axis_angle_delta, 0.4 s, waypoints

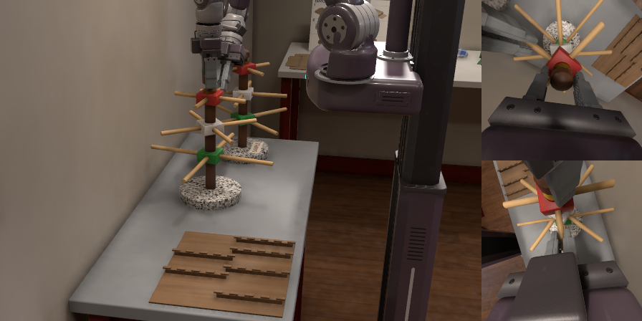R 398 -105 299, 9 57 -82, 99 -14 0, 11. L 411 -24 334, 0 1 -100, -36 93 1, 46. Base. Camera 70 1538 763, 15 -91 -38, -99 -17 1

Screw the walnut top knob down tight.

right position: -0.1 0.0 -0.1; rotation: -0.79 0.42 0.45 0.4; gripper: 0.0
left position: -0.1 0.1 -0.1; rotation: 0.00 0.00 1.00 55.4
base: 0.0 0.0 0.0
